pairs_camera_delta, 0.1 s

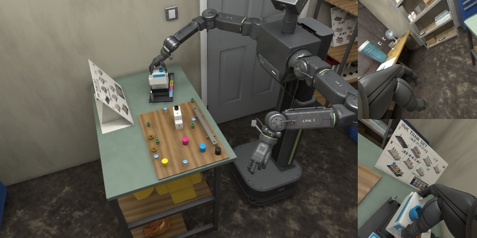R -122 -292 1672, 8 72 69, -100 6 5, 79, tips 13 -5 104, 20 88 105, 5 85 106, -9 36 47, -18 35 43. L 300 187 1070, 7 72 69, 61 -58 55, 39, tips 13 -14 104, 20 -65 105, 5 -65 105, -8 -34 56, -18 -33 50. Base. Camera 1127, -7 -72 -69

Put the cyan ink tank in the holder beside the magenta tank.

R: position x=+1 y=+36 z=+41 rotation rx=+0.3 ry=+0.6 rz=+1.0 grip=-15 thumb thumb_x=+2 thumb_y=+42 thumb_z=-3 index index_x=-1 index_y=-20 index_z=+4 middle middle_x=+0 middle_y=-20 middle_z=-1 ring ring_x=+0 ring_y=+0 ring_z=+0 little little_x=+0 little_y=+0 little_z=+0 | L: position x=+0 y=+0 z=+0 rotation rx=+0.1 ry=+0.0 rz=+0.0 grip=+1 thumb thumb_x=+0 thumb_y=-1 thumb_z=+0 index index_x=+0 index_y=+1 index_z=+0 middle middle_x=+0 middle_y=+0 middle_z=+0 ring ring_x=+0 ring_y=+0 ring_z=+0 little little_x=+0 little_y=+0 little_z=+0 | base forward=+0 left=+0 turn_left=+0.0
